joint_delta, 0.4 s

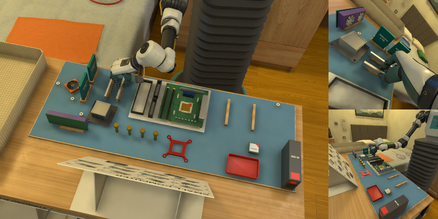R joints 23 14 69 -28 -95 92, 455 -463 48, -1 -6 -100, -18 -98 6, 2, tips 15 35 125, 24 52 126, 7 53 125, -10 40 63, -21 39 57. Torso joints 454. Base. Camera 1275 -331 1113, -55 3 -83, -2 100 5

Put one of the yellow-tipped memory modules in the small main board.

R501503519502484489498t502515495i499495497m500497499r500500495l500501497 B500500500
